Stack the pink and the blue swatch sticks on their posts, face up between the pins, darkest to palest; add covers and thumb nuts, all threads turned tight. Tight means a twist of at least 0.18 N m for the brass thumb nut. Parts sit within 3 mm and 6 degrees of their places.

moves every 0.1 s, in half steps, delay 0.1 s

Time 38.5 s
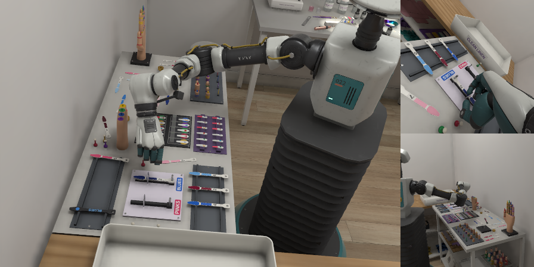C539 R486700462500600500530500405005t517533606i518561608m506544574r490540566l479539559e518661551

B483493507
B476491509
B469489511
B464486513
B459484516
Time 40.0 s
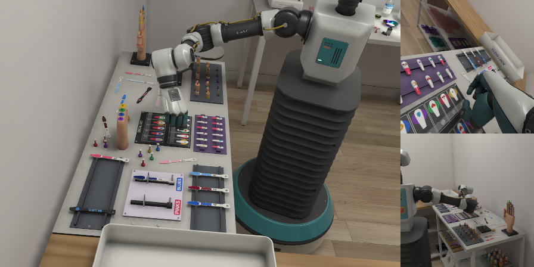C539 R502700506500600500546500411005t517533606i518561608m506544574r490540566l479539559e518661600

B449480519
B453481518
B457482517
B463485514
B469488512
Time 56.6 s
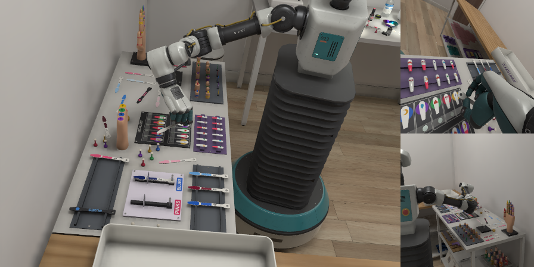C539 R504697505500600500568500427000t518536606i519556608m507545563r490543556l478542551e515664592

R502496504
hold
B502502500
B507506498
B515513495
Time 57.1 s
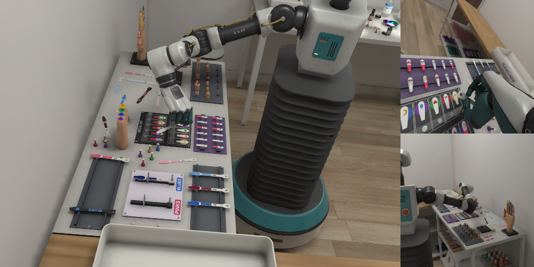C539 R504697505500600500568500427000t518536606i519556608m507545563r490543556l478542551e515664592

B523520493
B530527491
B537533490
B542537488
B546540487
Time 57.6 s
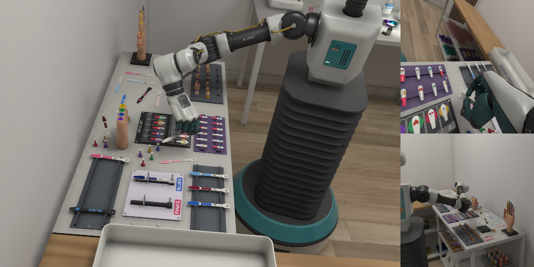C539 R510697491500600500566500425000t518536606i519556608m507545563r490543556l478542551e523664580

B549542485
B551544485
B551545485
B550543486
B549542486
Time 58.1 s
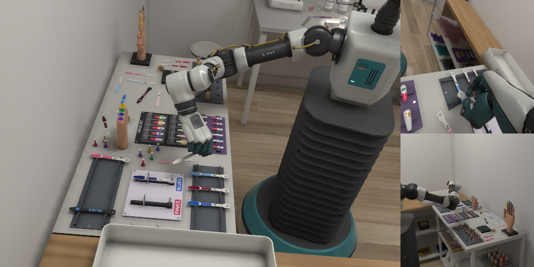C539 R520697467500600500562500421000t518536606i519556608m507545563r490543556l478542551e538664556

B545539487
B539534488
B533529490
B526523492
B519517494
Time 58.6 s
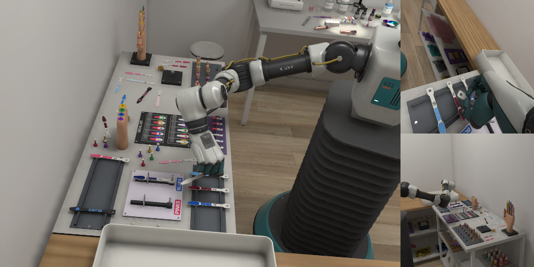C539 R528697447500600500558500419000t518536606i519556608m507545563r490543556l478542551e549664535

B511509497
hold
hold
hold
hold
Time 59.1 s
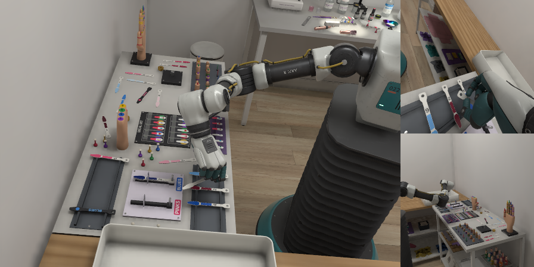C539 R528697444500600500557500418000t518536606i519556608m507545563r490543556l478542551e552663530

hold
hold
hold
hold
R514498472500514500500
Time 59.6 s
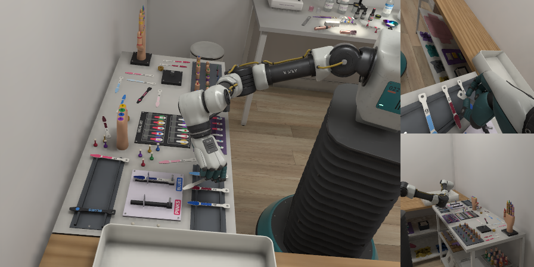C539 R529697444500600500557500418000t518536606i519556608m507545563r490543556l478542551e552664529

R523500439500530500500
R533504408500548500500
R536508396500562500500
R537526402498566501500
R528546421499560503500
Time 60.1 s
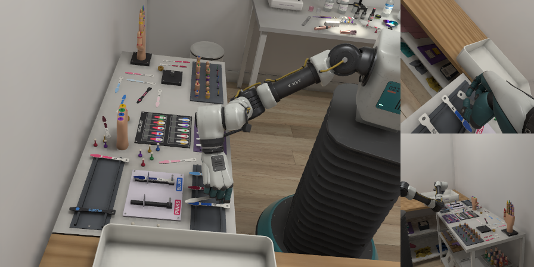C539 R535699425501600500525500403000t518536606i519556608m507545563r490543556l478542551e560678515

R519554454499544503500
R509546481499526503500
R502528499
hold
hold
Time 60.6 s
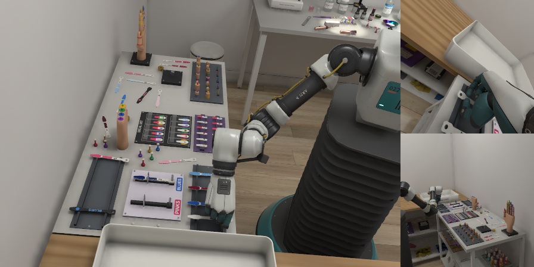C539 R537710417500600500498500400000t518536606i519556608m507545563r490543556l478542551e573691505

R503496501500500500500
hold
R503500501t499505497i501495497
R502508499i501496498
R502514499t500504498
R502512499m500500501r500500501
R503506501t500502499i500498499
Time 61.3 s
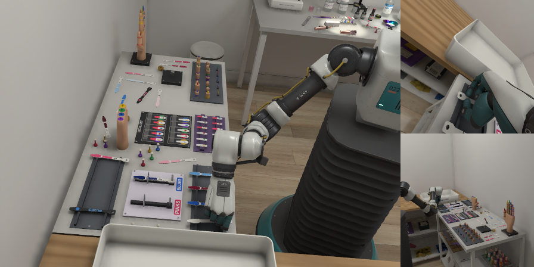C539 R538712416500600500498500400000t517536606i519556608m507545563r490543556l478542551e574692505

Rt499500500i499500500m500500499r500500499
R503498501t500498500i500502500m500500499r500500499
Rt500496500i500504500
Rt500497500m500500502r500499501l500499501
Rt500499500i499503500
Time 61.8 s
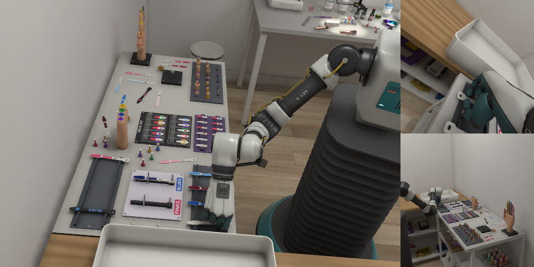C539 R537713416500600500498500400002t517534606i519557607m507545562r490543556l478542551e574692505

hold
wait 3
R502496499
hold
hold
Rm500499503r500499502l501500501
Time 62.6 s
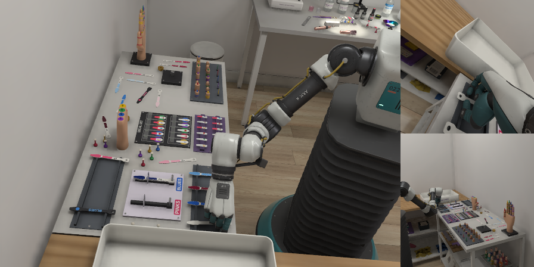C539 R537713416500600500498500400004t517533606i518560607m507545564r490542557l478541552e574692505

hold
Rl501500501
R503484501t501498500i500502500m500500503r500500502l500500503
R503464501m500500503
R489444500m500500504r500498503l500500503
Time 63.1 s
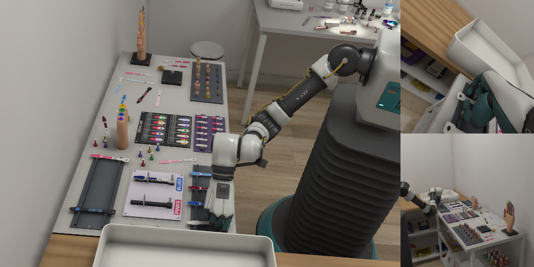C539 R538713416500600500498500400004t517533606i518561607m507544568r490541559l478541553e574692505

R466436502m500500504r500498503
R457456502502498499500r500498503l500500502
R464494503m500500503r500500502
R479516503r500500502
R492512501r500501503l501498502
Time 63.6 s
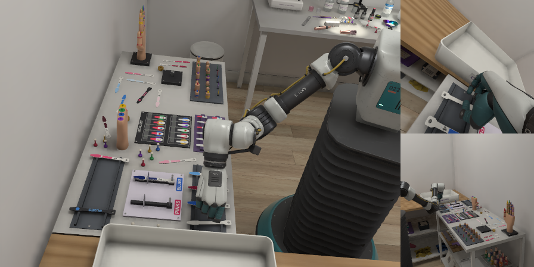C539 R530703416500600500499500400006t518532606i518562608m507543573r490539563l478541557e568686502

Rl501498502
Rl500499501
Rl500500501
R503500501501498502500
R501516497510488502500
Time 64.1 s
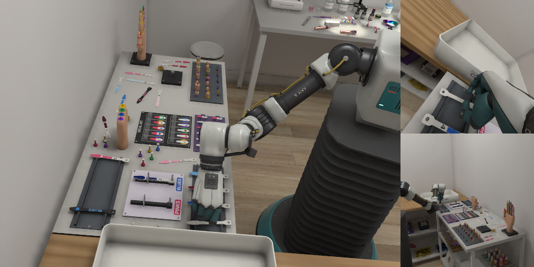C539 R529705416500600500499500400006t518532606i518562608m507543574r490540566l478539559e568686502

R501532493521480502500
R504536494529484502500
R505528498529492502500
R504518500519498502500
R501510502t500505500i500495500
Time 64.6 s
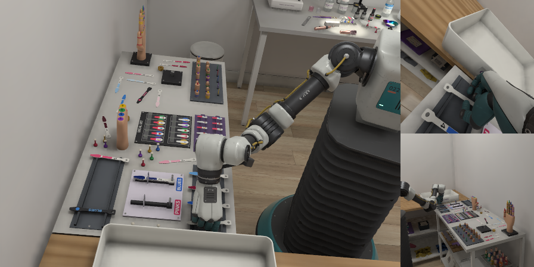C539 R529713416499598518509518402006t518532606i518562608m507543574r490540566l478539560e573685489

R502504504
hold
R503498501i501495500
Rt500499500
Rt500498499i500499499r500500499
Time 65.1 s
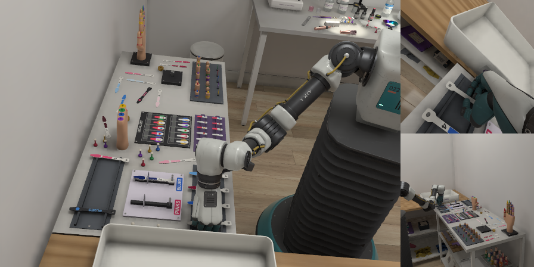C539 R529714416498598520509521403000t518536606i519557608m507543574r490540566l478539560e574685488

Rt500501498i500499498m500500497r500500497l501500498
hold
Rt500504499i500498500m500500497r500500497l501500497
Rm500500497r500500497
Ri500497500m500500497r500500497l500500498
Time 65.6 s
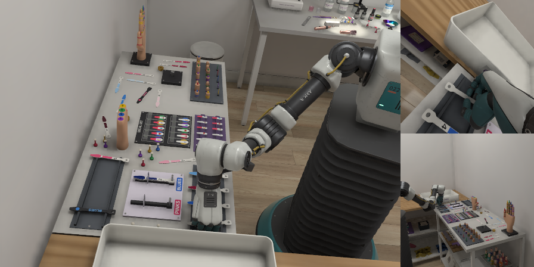C539 R529715416498598520509521403000t517536605i519556607m507544571r490540563l479539557e574685488

Ri501497499m500500497r500500497l500500498
Rt501503499i501496498m500500497r500500497l500500498
Rm500500497r500501498l500501498
R501494502m500500497r500501498l500501498
R503490501
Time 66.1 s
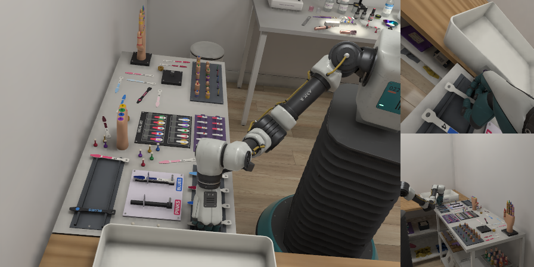C539 R529714416498598521509521403000t518536605i519555607m507544566r490540559l479540554e574685488

R503486501
R503484501i500498499m500501499r499501499l500501499
R501486502
R503490501
Rt500504499i500498500r500501500
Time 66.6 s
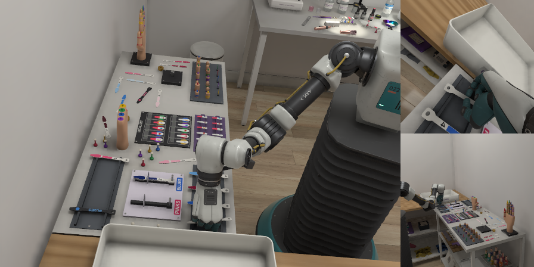C539 R529712416498598521509521403000t518536606i519554607m507545564r490541557l478541552e573684487

Rt500503499
hold
Rt500503499i500497499
hold
Rt500504498i501496498m500500501
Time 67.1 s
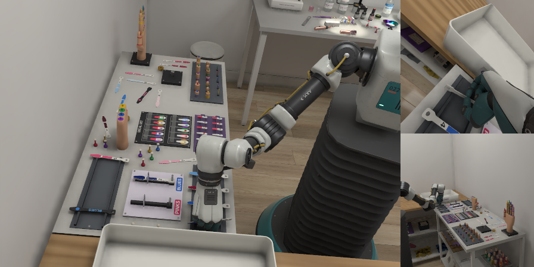C539 R529712416498598521509521403000t518539605i519553607m507545564r490542557l478541552e573684487

Rt501505498i501495498r500500501l501499501
Rt501506497i501494497m500500502
hold
Rt501508496i502493496
Ri502492496
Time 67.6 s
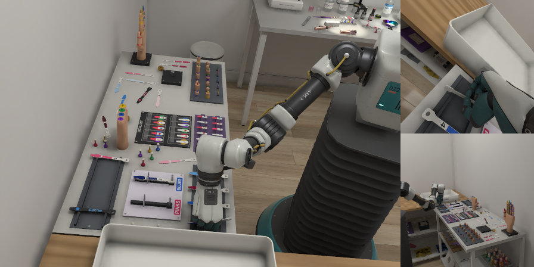C539 R529712416498598521509521403000t518539606i519552607m507545566r490542558l479541553e573684487

Rt501509496i501492495m500500499
hold
Rt503510495i498491494r500500499l500501499
hold
Rt503512493i502489492m500500499r500501498
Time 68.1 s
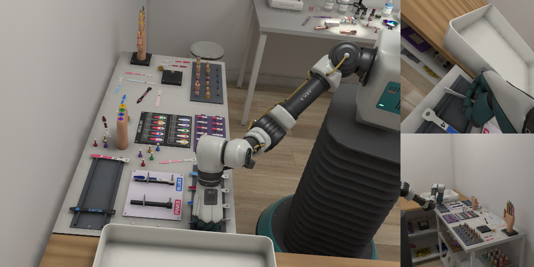C539 R529712416498598521509521403000t517539606i519552608m507545565r490542558l479541553e573684487

hold
R501496502487512501500t502510495i502490494m500500498l500500499
R499494503465534500500t502508496i501491495
R501494506449536499500t502506497i501493496
R502496505444520501500
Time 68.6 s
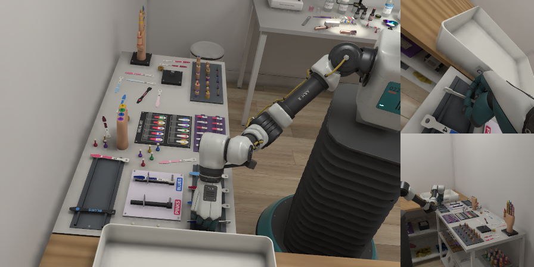C539 R529712416499600506495506400000t517539606i519552608m507545563r490543556l478541551e572687495

R503498503444506503500t502505497i501494496
R505500502445500505500
R503500503456500505500t502504498
R503502501i500495497
R502500499492500501500i500496497
